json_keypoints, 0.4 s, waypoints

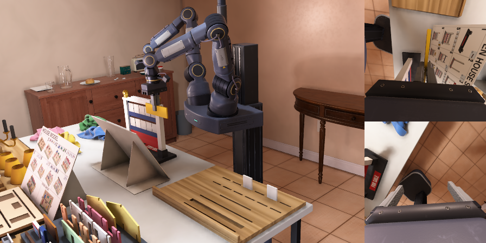R 270 -411 297, 0 0 -100, -52 -85 0, 110. L 430 206 313, 0 0 -100, 94 34 0, 5. Base. Camera 865 1778 737, -32 -90 -29, -93 35 -7
{"right": {"points": [269.5, -411.1, 417.3, 303.6, -355.9, 297.2, 235.4, -466.6, 297.3]}, "left": {"points": [429.0, 206.4, 432.9, 441.3, 210.7, 312.9, 417.8, 202.1, 312.8]}, "base": [0.0, 0.0, 0.000]}

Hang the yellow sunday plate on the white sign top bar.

{"right": {"points": [269.2, -411.6, 417.1, 303.5, -356.4, 297.1, 235.3, -467.1, 297.1]}, "left": {"points": [453.8, 68.6, 492.9, 463.0, 71.4, 372.8, 444.1, 64.3, 372.9]}, "base": [0.2, 0.1, 0.000]}
